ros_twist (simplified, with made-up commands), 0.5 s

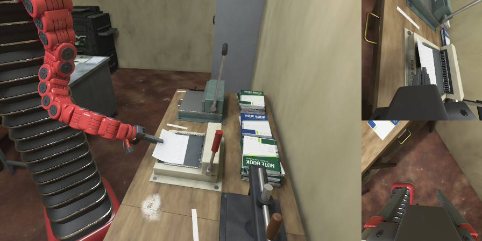R 622 -356 1169, 0 0 -100, 0 -100 0, 80. L 413 411 874, 16 81 -56, 43 45 78, 2. Camera 1107 73 1495, -70 45 -55, 55 83 -2

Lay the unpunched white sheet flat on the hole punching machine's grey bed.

right_twist: {linear: {x: 0.000, y: 0.000, z: 0.000}, angular: {x: 0.00, y: 0.00, z: 0.00}}
right_gripper: {position: 0.080}
left_twist: {linear: {x: 0.011, y: 0.012, z: 0.093}, angular: {x: 0.00, y: 0.00, z: 0.00}}
left_gripper: {position: 0.000}
